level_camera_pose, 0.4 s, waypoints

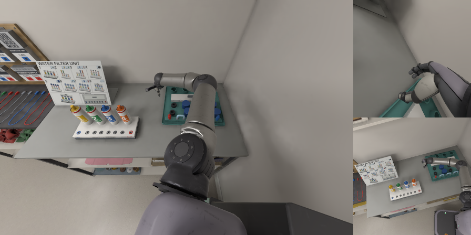R -133 580 633, 0 100 0, -33 0 94, 49, tips 12 9 104, 20 70 105, 5 70 106, -8 34 55. Base. Head -71 54. Camera 671, 0 81 58, 100 0 0
R467645408500600500467500594049t500500500i500500500m500500500r500500500 B500500500 E500500

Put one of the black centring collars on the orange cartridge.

B513511466 E501500
